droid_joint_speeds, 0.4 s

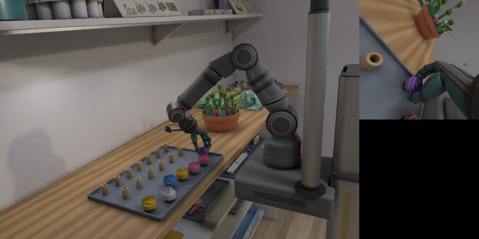R joints -9 23 15 111 -29 82 130, 361 41 39, -26 4 -97, -15 -99 0, 41, tips 12 12 104, 20 66 106, 5 66 106. Torso joints 538. Base. Camera -167 1029 524, 51 -81 -30, -85 -51 -8

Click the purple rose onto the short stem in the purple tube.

[0.00, 0.00, 0.00, 0.00, 0.00, 0.00, 0.00, 0.70, 0.002, 0.024, -0.005, -0.002, -0.014, -0.002, 0.000, -0.012, -0.006, 0.000, 0.000, 0.000, 0.000]
